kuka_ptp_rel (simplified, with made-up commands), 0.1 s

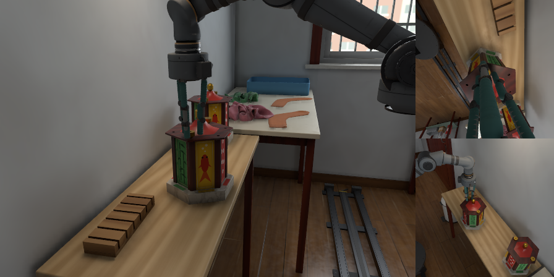R joints 27 -14 51 57 -25 85 -155, 665 -182 968, 0 0 -100, 89 45 0, 35. Torso joints 774. Base. Camera 396 595 1214, 26 -91 -31, -96 -27 -1

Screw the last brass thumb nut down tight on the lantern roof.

GRIP(17.0)
